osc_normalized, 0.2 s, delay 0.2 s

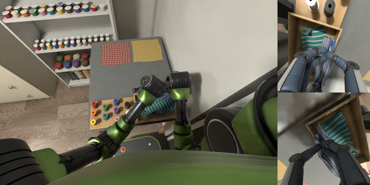R 403 -268 128, 0 0 -100, -91 43 0, 0, tips 0 -12 142, 12 -1 144, -12 0 144. L 398 -116 130, 0 0 -100, 99 14 0, 0, tips 0 13 141, 12 0 140, -12 5 143. Base. Camera 93 -13 808, 43 -8 -90, -18 -98 0

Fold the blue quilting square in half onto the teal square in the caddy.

[0.063, 0.002, 0.094, 0.000, 0.000, 0.000, 1.00, 0.000, 0.000, 0.000, 0.000, 0.000, 0.000, 0.000, 0.000, 0.000, 0.036, -0.007, 0.127, 0.000, 0.000, 0.000, 1.00, 0.000, 0.000, 0.000, 0.000, 0.000, 0.000, 0.000, 0.000, 0.000, 0.000, 0.000, 0.000]
